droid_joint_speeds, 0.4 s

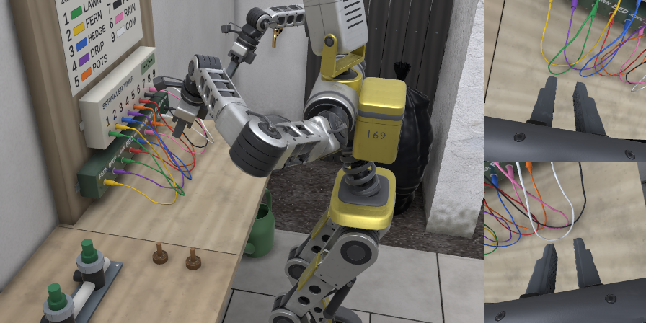R joints 130 72 -115 125 -81 65 -126, 418 -225 217, 41 31 -86, 4 -95 -32, 21. L joints 144 67 -118 125 -75 72 -118, 402 221 270, 43 -21 -88, 4 -97 25, 21. Torso joints 411. Base. Camera -68 1314 909, 23 -82 -53, -96 -27 0

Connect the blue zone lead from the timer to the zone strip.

[-0.01, -0.01, 0.00, -0.02, 0.00, 0.00, -0.01, 0.81, 0.00, 0.00, 0.00, 0.00, 0.00, 0.00, 0.00, 0.81, 0.000, 0.000, 0.000, 0.000]
